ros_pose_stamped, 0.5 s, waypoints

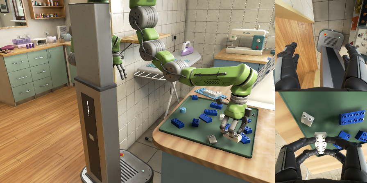R 76 -724 57, 0 0 -100, 100 -8 0, 19, tips 18 -19 130, 18 17 130, -18 16 130, -18 -17 131. L 192 199 78, 0 1 -100, 18 -98 -1, 126, tips 18 74 147, 18 -74 147, -18 -74 147, -18 74 147. Base. Camera -705 -986 549, 63 68 -38, 73 -69 -1
right_pose: {position: {x: 0.0756, y: -0.7235, z: 0.0575}, orientation: {x: 0.736, y: 0.676, z: -0.002, w: 0.001}}
right_gripper: {position: 0.0194}
right_thumb: {thumb_x: 0.0179, thumb_y: -0.0186, thumb_z: 0.1301}
right_index: {index_x: 0.0184, index_y: 0.0167, index_z: 0.1303}
right_middle: {middle_x: -0.0184, middle_y: 0.0155, middle_z: 0.1304}
right_ring: {ring_x: -0.0184, ring_y: -0.0172, ring_z: 0.1309}
left_pose: {position: {x: 0.1916, y: 0.1988, z: 0.0784}, orientation: {x: -0.996, y: -0.088, z: -0.001, w: 0.003}}
left_gripper: {position: 0.1261}
left_thumb: {thumb_x: 0.0184, thumb_y: 0.0740, thumb_z: 0.1466}
left_index: {index_x: 0.0184, index_y: -0.0741, index_z: 0.1465}
left_middle: {middle_x: -0.0184, middle_y: -0.0741, middle_z: 0.1465}
left_ring: {ring_x: -0.0184, ring_y: 0.0741, ring_z: 0.1465}
base: {forward: 0.0000, left: 0.0000, turn_left: 0.000}

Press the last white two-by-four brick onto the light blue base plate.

right_pose: {position: {x: 0.1709, y: -0.6549, z: 0.0782}, orientation: {x: 0.742, y: 0.670, z: -0.001, w: -0.003}}
right_gripper: {position: 0.0044}
right_thumb: {thumb_x: 0.0189, thumb_y: -0.0106, thumb_z: 0.1261}
right_index: {index_x: 0.0184, index_y: 0.0027, index_z: 0.1233}
right_middle: {middle_x: -0.0184, middle_y: 0.0025, middle_z: 0.1234}
right_ring: {ring_x: -0.0184, ring_y: -0.0012, ring_z: 0.1220}
left_pose: {position: {x: 0.1920, y: 0.1991, z: 0.0783}, orientation: {x: -0.996, y: -0.088, z: 0.000, w: 0.002}}
base: {forward: 0.0001, left: 0.0000, turn_left: 0.000}
